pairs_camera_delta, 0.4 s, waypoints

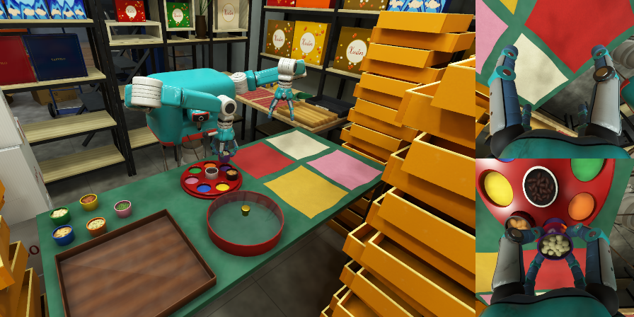R -58 -22 1086, -5 85 52, 19 -50 84, 49, tips 0 -30 123, 31 0 123, 0 32 123, -31 0 123. L 207 -215 1208, -4 85 53, -81 28 -51, 126, tips 0 73 123, 73 0 123, 0 -73 123, -73 0 123. Base. Camera 648, 4 -85 -52

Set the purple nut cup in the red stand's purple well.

R: position x=+6 y=+19 z=+16 rotation rx=-0.2 ry=+0.0 rz=-0.2 grip=-15 thumb thumb_x=+0 thumb_y=+10 thumb_z=-3 index index_x=-12 index_y=+0 index_z=-3 middle middle_x=+0 middle_y=-14 middle_z=-4 ring ring_x=+12 ring_y=+0 ring_z=-3 | L: position x=+0 y=+0 z=+0 | base forward=+0 left=+0 turn_left=+0.0
